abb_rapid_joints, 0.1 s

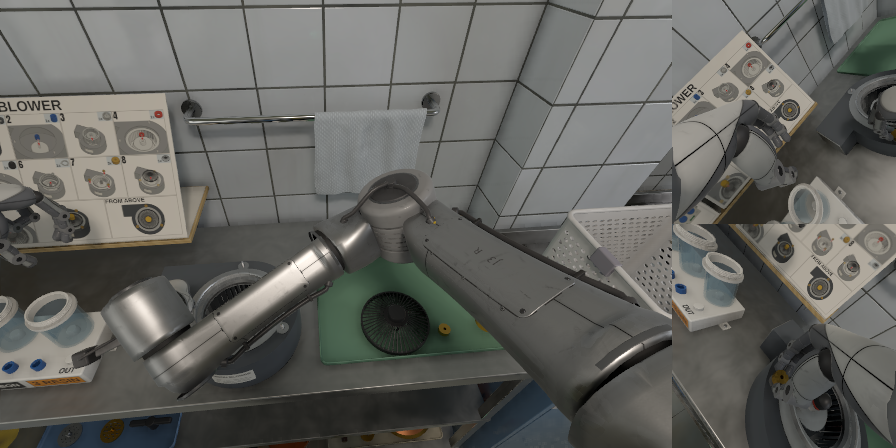R joints 81 2 -93 104 36 -84 106, 452 258 118, -1 1 -100, 93 35 0, 17, tips 16 33 134, 26 67 135, 7 67 135, -11 47 60. L joints 34 107 -42 129 82 -39 27, 530 438 278, 0 0 -100, -94 34 0, 40, tips 14 -22 134, 25 -79 135, 7 -79 135, -11 -43 71. Torso joints 749. Base. Camera 137 -3 663, 72 -7 -69, -9 -100 0
T_ROB_R: MoveAbsJ [81.2,2.2,-93.1,104.1,36.1,-84.0,106.3], vmax, fine, tool0;
T_ROB_R: g_MoveTo 17.5;
T_ROB_R: Set_thumb [15.7,33.1,133.5];
T_ROB_R: Set_index [25.7,66.8,135.2];
T_ROB_R: Set_middle [7.1,66.7,135.0];
T_ROB_R: Set_ring [-10.7,47.0,60.3];
T_ROB_L: MoveAbsJ [33.9,106.7,-41.9,129.1,81.6,-38.6,26.8], vmax, fine, tool0;
T_ROB_L: g_MoveTo 40.2;
T_ROB_L: Set_thumb [14.0,-22.4,133.7];
T_ROB_L: Set_index [25.2,-78.8,135.0];
T_ROB_L: Set_middle [6.9,-78.8,135.1];
T_ROB_L: Set_ring [-11.0,-43.1,71.4];
Set_torso [749.4];
Set_base [0.0,0.0,0.0];

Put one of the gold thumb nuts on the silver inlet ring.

T_ROB_R: MoveAbsJ [81.3,1.5,-92.9,103.7,36.6,-86.0,107.4], vmax, fine, tool0;
T_ROB_R: g_MoveTo 17.0;
T_ROB_R: Set_thumb [15.7,33.4,133.0];
T_ROB_R: Set_index [25.8,67.8,135.2];
T_ROB_R: Set_middle [7.1,67.6,134.9];
T_ROB_R: Set_ring [-10.7,46.4,60.4];
T_ROB_L: MoveAbsJ [33.9,106.6,-41.8,129.2,81.5,-38.7,27.0], vmax, fine, tool0;
T_ROB_L: g_MoveTo 40.6;
T_ROB_L: Set_thumb [14.3,-22.4,133.6];
T_ROB_L: Set_index [25.1,-78.7,135.0];
T_ROB_L: Set_middle [6.9,-78.7,135.1];
T_ROB_L: Set_ring [-11.0,-43.9,70.6];
